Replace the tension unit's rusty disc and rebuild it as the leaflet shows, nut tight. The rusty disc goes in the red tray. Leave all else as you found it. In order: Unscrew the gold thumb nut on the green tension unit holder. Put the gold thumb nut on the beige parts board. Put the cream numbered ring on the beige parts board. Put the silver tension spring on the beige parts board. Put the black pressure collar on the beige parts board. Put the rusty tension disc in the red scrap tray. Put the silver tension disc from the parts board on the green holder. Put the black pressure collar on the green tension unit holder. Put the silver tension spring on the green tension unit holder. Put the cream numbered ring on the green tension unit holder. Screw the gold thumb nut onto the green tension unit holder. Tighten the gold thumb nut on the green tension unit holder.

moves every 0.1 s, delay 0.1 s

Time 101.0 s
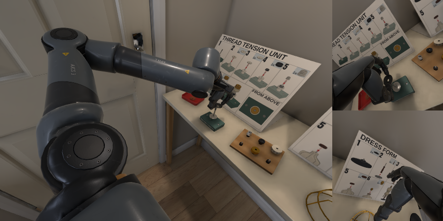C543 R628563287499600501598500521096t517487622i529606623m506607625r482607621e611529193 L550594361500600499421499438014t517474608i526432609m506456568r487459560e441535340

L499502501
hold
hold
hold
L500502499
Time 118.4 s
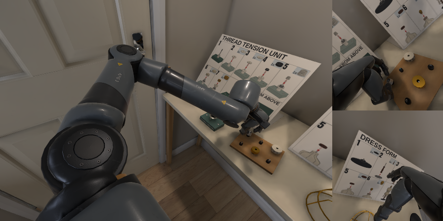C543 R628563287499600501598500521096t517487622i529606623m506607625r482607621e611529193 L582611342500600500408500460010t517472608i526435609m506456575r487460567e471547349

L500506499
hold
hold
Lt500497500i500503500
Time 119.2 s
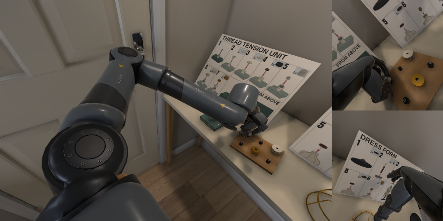C543 R628563287499600501598500521096t517487622i529606623m506607625r482607621e611529193 L581613342500600500408500460004t517468608i525439609m506456575r487460567e471548349

Lt501500498i500503498m500500498r500500498
Lt501498498i500503498m500500497r500500497
Lr500500497
Lt500496499i500504499m500500497r500500497
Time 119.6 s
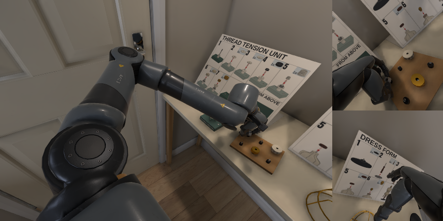C543 R628563287499600501598500521096t517487622i529606623m506607625r482607621e611529193 L581613342500600500408500460004t518469607i525441608m506456573r487460564e471548349

Lm500500497r500500497
Lt500496499m500500497r500500497
L500498500t501495499i500504498m500500497r500500497
L500490500m500500497r500500497
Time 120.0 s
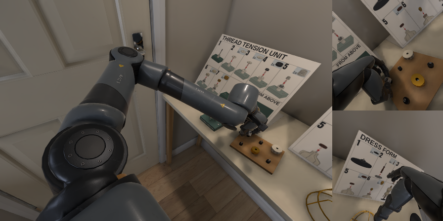C543 R628563287499600501598500521096t517487622i529606623m506607625r482607621e611529193 L581613342500600500408500460004t517469607i525441609m506456569r487460561e471548349

L499481501i500505498m500500497
L498475502500498500500m500500497r500499498e495486499
L496471503500496500500e495483498
L491470506500495500500
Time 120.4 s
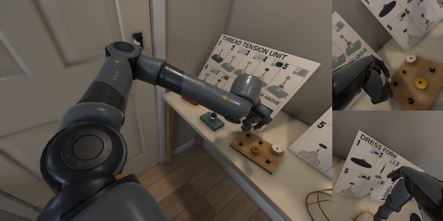C543 R628563287499600501598500521096t517487622i529606623m506607625r482607621e611529193 L581605342500600500409500459003t517468607i525441609m506456565r487459558e470545349

L484472511500494500500m500499498r500499499
L475476516500493500500
L468482520500493501500
L463490523500493501500
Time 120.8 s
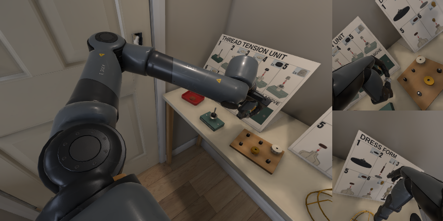C543 R628563287499600501598501521096t517487622i529606623m506607625r482607621e611529193 L572593348501600500413501450004t517468607i525441609m506455563r487458557e462539347

L461496525500493500500
L461500525500494500500
L465502523500494501500
L475506516500494501500
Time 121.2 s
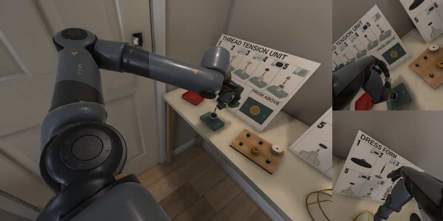C543 R628563287499600501598501521096t517487622i529606623m506607625r482607621e611529193 L555592359501600500419501442004t517468607i525441609m506455563r487458557e446535343

L487508509500495500500
L495506504
L498502501500499501500
hold
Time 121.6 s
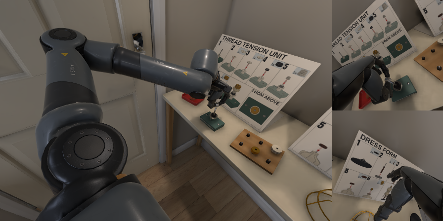C543 R628563287499600501598501521096t517487622i529606623m506607625r482607621e611529193 L550594362501600500422501437004t517468607i525441609m506455563r487458557e440535340

hold
hold
L501502499
L501504498
L500505499
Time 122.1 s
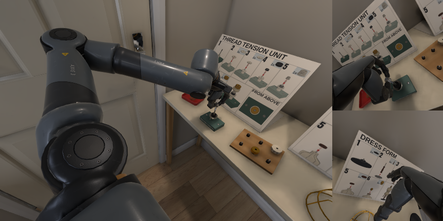C543 R628563287499600501598500521096t517487622i529606623m506607625r482607621e611529193 L550594362500600500423500437004t517468607i525441609m506455563r487458557e440535340

L500505499
L500505500
L500505500
L500505500
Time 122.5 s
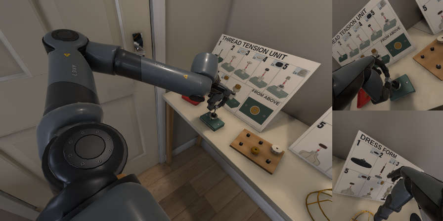C543 R628563287499600501598500521096t517487622i529606623m506607625r482607621e611529193 L550597362500600500423500437004t517468607i525441609m506455563r487458557e441536340

L500505499
L500505500
L500505500
L500505500
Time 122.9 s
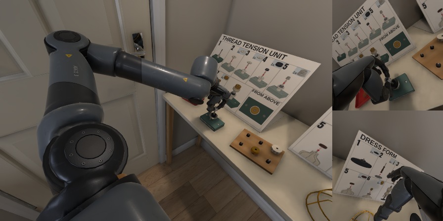C543 R628563287499600501598500521096t517487622i529606623m506607625r482607621e611529193 L550599362500600500423500437004t517468607i525441609m506455563r487458557e441536341

L500505500
L500505500
L500505500
L500505500
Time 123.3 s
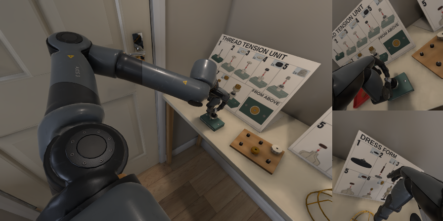C543 R628563287499600501598500521096t517487622i529606623m506607625r482607621e611529193 L550601362500600500423500437004t517468607i525441609m506455563r487458557e441537341

L499504500
L499505500
L500505499
L501505499
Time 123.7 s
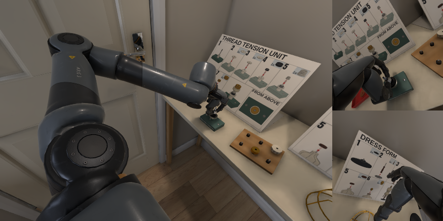C543 R628563287499600501598500521096t517487622i529606623m506607625r482607621e611529193 L550604362500600500423500437004t517468607i525441609m506455563r487458557e441538341

L500504500
L500502500
hold
hold
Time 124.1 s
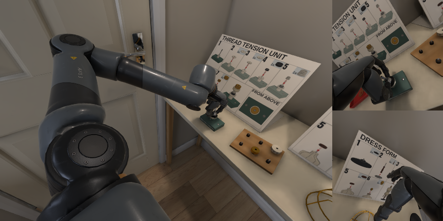C543 R628563287499600501598500521096t517487622i529606623m506607625r482607621e611529193 L550605362500600500423500437004t517468607i525441609m506455563r487458557e442538342

Lt501497499
Lt500499500i500501499
Lt500501500i500499500
Lt500501500i500498500
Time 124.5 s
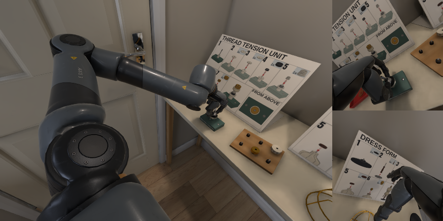C543 R628563287499600501598500521096t517487622i529606623m506607625r482607621e611529193 L550605362500600500423500437004t517469608i525441609m506455563r487458557e442538342

Lt500502500i500498500
Lt500503500i500497500
Lt500506500i500494500m500500502r500501502
L500500500t500504500m500501506r500501505
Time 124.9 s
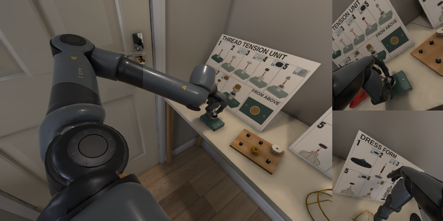C543 R628563287499600501598500521096t517487622i529606623m506607625r482607621e611529193 L550605362500600500423500437009t517472608i525438609m506455563r487458557e442538342

Lt500501500m500502507r500502506
Lm500501507r500501506
L500499500m500500506r500501505
L500495500
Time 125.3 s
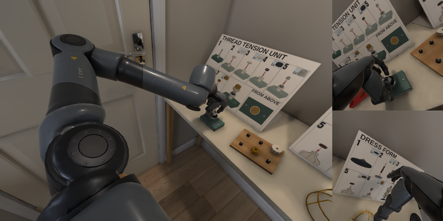C543 R628563287499600501598500521096t517487622i529606623m506607625r482607621e611529193 L550605362500600500423500437012t517474608i526434609m506457571r487460564e442538342

L500489500r500500502
L500483500e498491497
L501480499t500503500i500497500
L507479494500502500500t500507501i500493500
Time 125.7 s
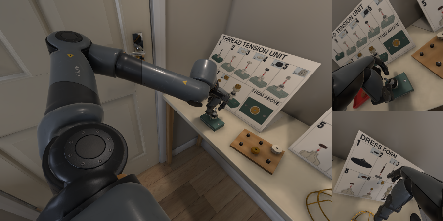C543 R628563287499600501598500521096t517487622i529606623m506607625r482607621e611529193 L550600362500600500423500437013t517474608i526434609m506457574r487460566e441536341

L516480487500503500500
L527486479500504500500t500504500
L535493472500504500500
L539497469500505500500
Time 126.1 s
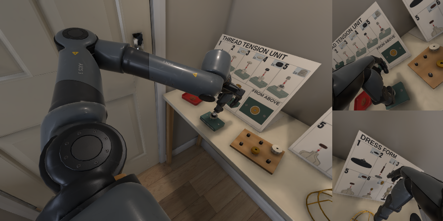C543 R628563287500600501598500521096t517487622i529606623m506607625r482607621e611529193 L559593355500600500420500441022t517480608i526427609m506457574r487460566e446535343

L541499468500505500500e542505511
L541500467500505500500e545503508
L541500467500505499500
L540503468500505499500
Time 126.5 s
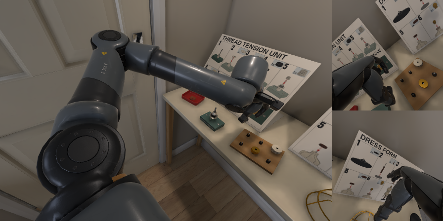C543 R628563287499600501598500521096t517487622i529606623m506607625r482607621e611529193 L577592340500600500415500447022t517480608i526427609m506457574r487460566e464538347

L537506469500506500500
L532512473500506500500
L527518478500505499500
L519524485500504499500e521510497
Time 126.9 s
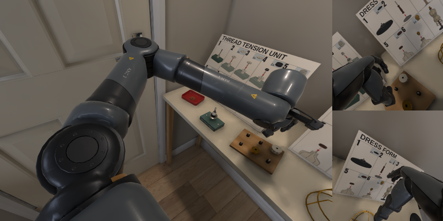C543 R628563287499600501598500521096t517487622i529606623m506607625r482607621e611529193 L593596328499600500411499454022t517480608i526427609m506457574r487460566e483542347

L512526490500504499500
L506522495500504499500
L501518498500504499500
L500510500
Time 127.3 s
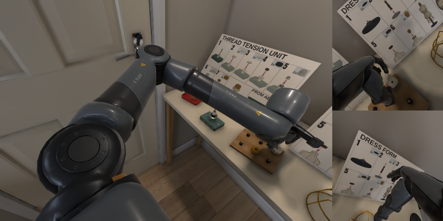C543 R628563287499600501598500521096t517487622i529606623m506607625r482607621e611529193 L597606324500600500408500460022t517480608i526427609m506457574r487460566e490546346

hold
hold
hold
L500505500
L501511500
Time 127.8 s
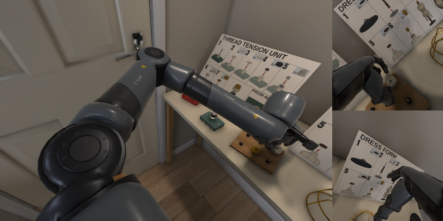C543 R628563287499600501598500521096t517487622i529606623m506607625r482607621e611529193 L598608324501600500408501461022t517480608i526427609m506457574r487460566e490548346

L501513499
L500511499
L500506500
hold
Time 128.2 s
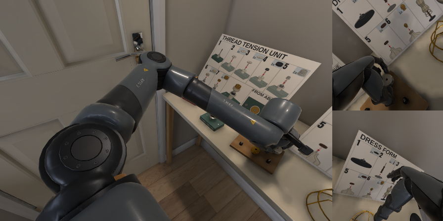C543 R628563287499600501598501521096t517487622i529606623m506607625r482607621e611529193 L598613324500600500408500461022t517480608i526427609m506457574r487460566e491551346

hold
Lt501497500i500503500
Lt500491500i499508500
Lt500497500i500501500
Lt500498499i500502499m500500499r500500499
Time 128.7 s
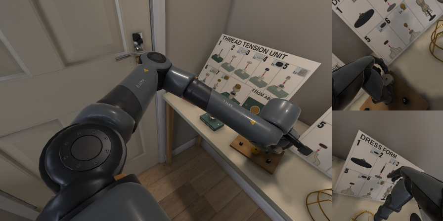C543 R628563287499600501598500521096t517487622i529606623m506607625r482607621e611529193 L598613324500600500408501461016t517476608i526432609m506457574r487460566e491551346

Lt501497498i500503498m500500497r500500497
Lt501496498
Lt501495499i500505499m500500497r500500497
Lt501495499i500505499m500500497r500500497
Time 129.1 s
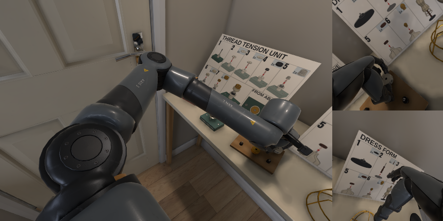C543 R628563287499600501598500521096t517487622i529606623m506607625r482607621e611529193 L598613324500600500408501461014t517475607i526432608m506456572r487460564e491551346

Lm500500497r500500497
Lt501494499i500505498m500500497r500500497
Lm500500497r500500497
L500498500m500500497
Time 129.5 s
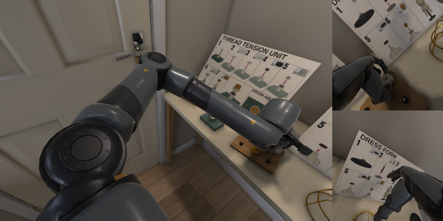C543 R628563287499600501598500521096t517487622i529606623m506607625r482607621e611529193 L598613324500600500408501461013t517474607i526433608m506456568r487460560e491551346

L500490500m500500497r500499498
L499480500
L498473501500499500500
L496471503500497500500m500499499r500499499
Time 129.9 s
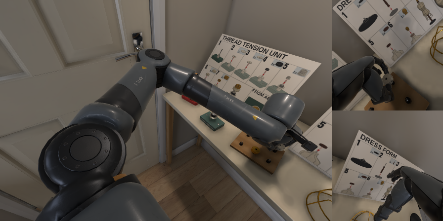C543 R628563287499600501598501521096t517487622i529606623m506607625r482607621e611529193 L598607324501600500408501461013t517474608i526433608m506456565r487459558e490549346

L490471508500496501500e489481501
L484472514500496501500
L476477519500495500500
L469484524500495500500
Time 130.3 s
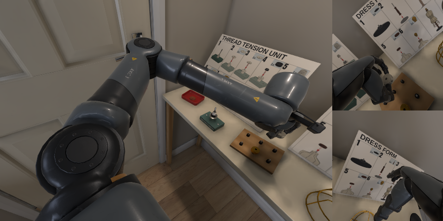C543 R628563287499600501598501521096t517487622i529606623m506607625r482607621e611529193 L592595328500600500411500455014t517474608i526433608m506455564r487458557e485542347

L464490528500495500500
L462496530500495501500
L461498531500495501500e458491496
L460500532500495501500e458491493
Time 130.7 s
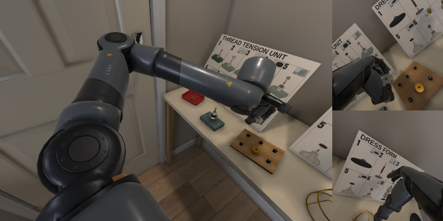C543 R628563287499600501598501521096t517487622i529606623m506607625r482607621e611529193 L576592341501600500414501448014t517474608i526433608m506455564r487458557e468539348

L460500532500494500500e459492490
L460500531500495500500
L462501529500495501500
L467503526500495501500
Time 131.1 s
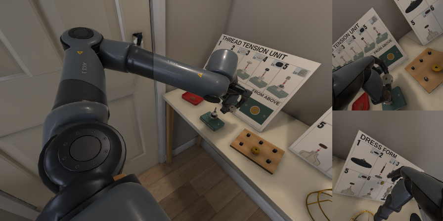C543 R628563287499600501598501521096t517487622i529606623m506607625r482607621e611529193 L559592355501600500419501442014t517474608i526433608m506455564r487458557e449535344

L477506518500496500500
L487508511500497501500
L495505505500498501500
hold
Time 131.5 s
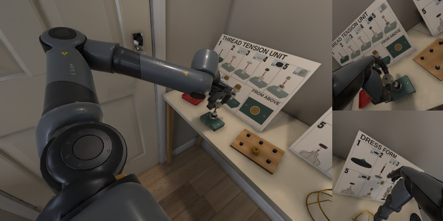C543 R628563287499600501598500521096t517487622i529606623m506607625r482607621e611529193 L550594362500600500422500437014t517474608i526433608m506455564r487458557e440534340

hold
hold
L500501499
L500504499
L500505499
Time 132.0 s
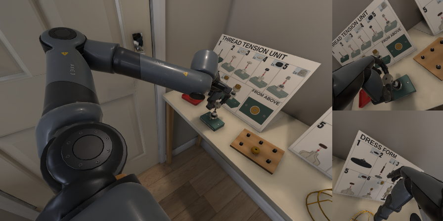C543 R628563287499600501598500521096t517487622i529606623m506607625r482607621e611529193 L550595362500600500423500437014t517474608i526433608m506455564r487458557e440534340

L500505500
L500505500
L500504500
L500504499
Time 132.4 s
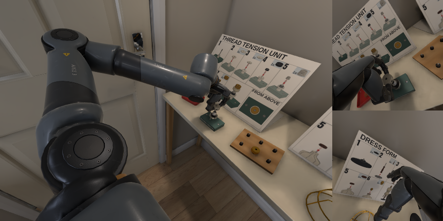C543 R628563287499600501598500521096t517487622i529606623m506607625r482607621e611529193 L549597362500600500423500437014t517474608i526433608m506455564r487458557e440535340

L500505499
L500505500
L500505500
L500505500
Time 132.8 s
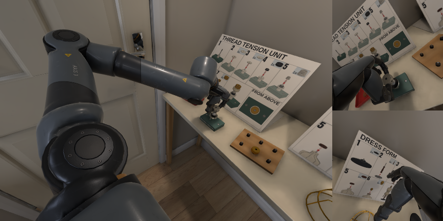C543 R628563287499600501598500521096t517487622i529606623m506607625r482607621e611529193 L549599362500600500423500437014t517474608i526433608m506455564r487458557e441536340

L500505500
L499505500
L499505499
L500503500
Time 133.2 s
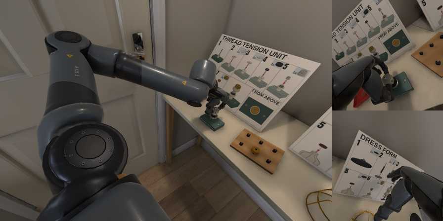C543 R628563287499600501598500521096t517487622i529606623m506607625r482607621e611529193 L549602362500600500423500437014t517474608i526433608m506455564r487458557e441536341

L500502500
hold
L500501500499500500500
hold
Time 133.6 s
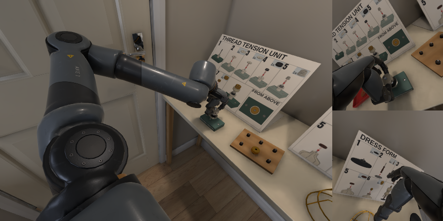C543 R628563287499600501598500521096t517487622i529606623m506607625r482607621e611529193 L550602362500600500422500437014t517474607i526433608m506455564r487458557e441537341

hold
Lt500497499i500503500
Lt500499500i500501500
Lt500501500i500499500
Lt500502500i500498500
Lt500503500i500498500
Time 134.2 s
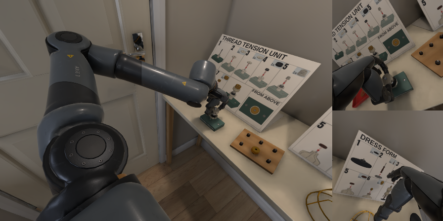C543 R628563287499600501598500521096t517487622i529606623m506607625r482607621e611529193 L550602362500600500422500437015t517475608i526432608m506455564r487458557e441537341

Lt500503501i500497500
Lt500504500i500496500
Lm500501505r500501504
Lm500500506r500501505
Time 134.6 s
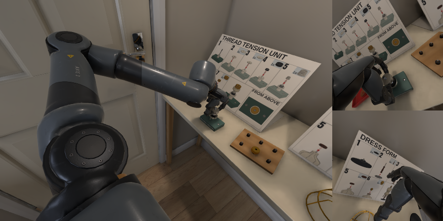C543 R628563287499600501598500521096t517487622i529606623m506607625r482607621e611529193 L549602362500600500422500437021t517479608i526428608m506455564r487458557e441537341

Lt501501500m500500506r500500506
L500495500m500500506r500501506
L500488500m500500505
L502482496500501500500
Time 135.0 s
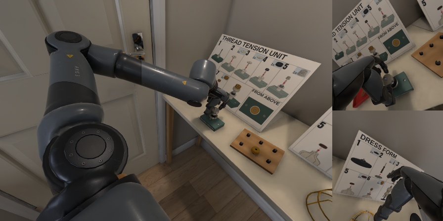C543 R628563287499600501598500521096t517487622i529606623m506607625r482607621e611529193 L550601362500600500422500437023t517481608i526427608m506456572r487460565e441537341

L508479488500503500500r500500501
L516482478501504500500m500500501
L523490469500505500500r500500501
L528495462500505500500e526502511
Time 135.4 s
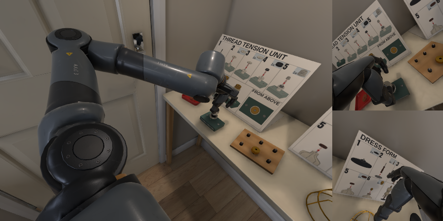C543 R628563287499600501598500521096t517487622i529606623m506607625r482607621e611529193 L555593355500600500420500440023t517481608i526427608m506456575r487460566e443535341

L531498458500505500500e533503512
L531501458500506500500t500495500i500504501e536504511
L530504459500507500500e537506509
L527509463500506500500t500499500i500501500e536508507
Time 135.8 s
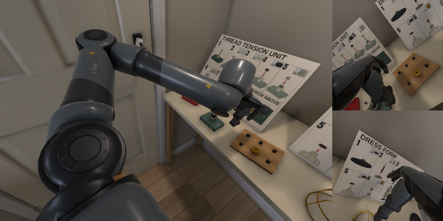C543 R628563287499600501598500521096t517487622i529606623m506607625r482607621e611529193 L568593337500600500415500448020t518478608i526429609m506456575r487460567e456537346

L523515469500506499500t500498499i500502499m500500499r500500499
L517521476499506499500t500499500i500501500m500501500r500499500
L511525483499505499500t500501500i500503500
L506524491500505499500t500500501i500501500m500500501r500500501
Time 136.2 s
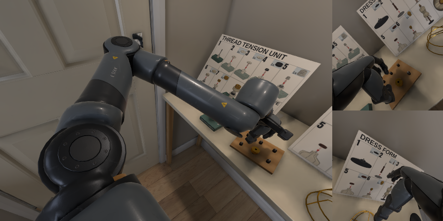C543 R628563287499600501598500521096t517487622i529606623m506607625r482607621e611529193 L577601324500600500410500456016t518476607i526431609m506456575r487460566e470541348

L503521496500505500500t500499500i500502500m500499500r500501500
L501514498500503500500t500499500i500499500
L500506499i500499500
Li500499500
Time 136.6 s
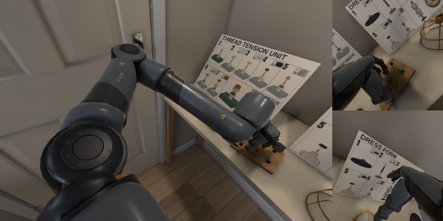C543 R628563287499600501598500521096t517487622i529606623m506607625r482607621e611529193 L579608322500600500408500460016t518476608i526432609m506456575r487460567e473546349

hold
hold
L500505502
L501510502
L501512501
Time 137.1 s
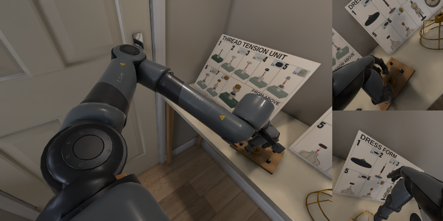C543 R628563287499600501598500521096t517487622i529606623m506607625r482607621e611529193 L579609322500600500408500460016t518476608i526431609m506456575r487460567e473547349

L500510500
L500506500
hold
hold
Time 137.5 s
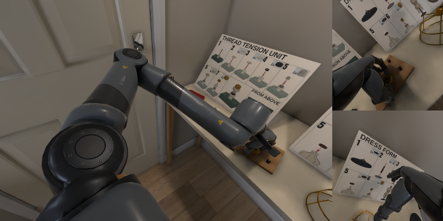C543 R628563287499600501598500521096t517487622i529606623m506607625r482607621e611529193 L579614323500600500408500461016t518476608i526431609m506456575r487460567e473550349

Lt500497500i500503500
Lt500495500i500505500
hold
Lt500501500i500505500
Lt500501499i500501499
